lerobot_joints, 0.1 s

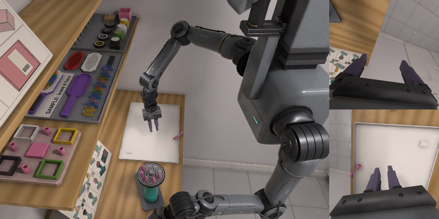R joints 85 53 -128 93 -45 9 -147, 411 -323 99, -11 23 -97, 99 12 -8, 23. L joints -5 0 6 120 5 -86 -10, 478 301 204, 47 6 -88, -2 100 6, 94. Torso joints 724. Base. Camera 515 698 1175, -11 -73 -67, -99 12 4
{"right_j1.pos": 85.2, "right_j2.pos": 53.1, "right_j3.pos": -128.0, "right_j4.pos": 93.3, "right_j5.pos": -44.6, "right_j6.pos": 9.2, "right_j7.pos": -146.9, "right_grip.pos": 24, "left_j1.pos": -5.2, "left_j2.pos": -0.1, "left_j3.pos": 5.8, "left_j4.pos": 119.6, "left_j5.pos": 4.5, "left_j6.pos": -85.8, "left_j7.pos": -10.2, "left_grip.pos": 100, "t1.pos": 723.8, "forward.pos": 0.0, "left.pos": 0.0, "turn_left.pos": 0.0}

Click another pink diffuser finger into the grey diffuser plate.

{"right_j1.pos": 81.5, "right_j2.pos": 56.2, "right_j3.pos": -126.4, "right_j4.pos": 93.8, "right_j5.pos": -47.1, "right_j6.pos": -2.8, "right_j7.pos": -148.4, "right_grip.pos": 24, "left_j1.pos": -5.2, "left_j2.pos": 0.0, "left_j3.pos": 5.7, "left_j4.pos": 119.7, "left_j5.pos": 4.5, "left_j6.pos": -85.9, "left_j7.pos": -10.1, "left_grip.pos": 100, "t1.pos": 723.2, "forward.pos": 0.0, "left.pos": -0.1, "turn_left.pos": 0.0}
